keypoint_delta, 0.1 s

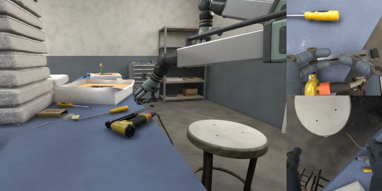R 296 -6 852, 0 100 0, -66 0 -75, 126, tips 0 -75 146, 12 74 147, -12 74 147. L -12 206 820, -45 84 32, 75 15 64, 13, tips 0 16 130, 12 -14 131, -12 -14 131. Camera 273, 0 20 98, 100 1 0

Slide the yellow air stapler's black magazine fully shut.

L515501518489493505492498488t500500500i500500500m500500500
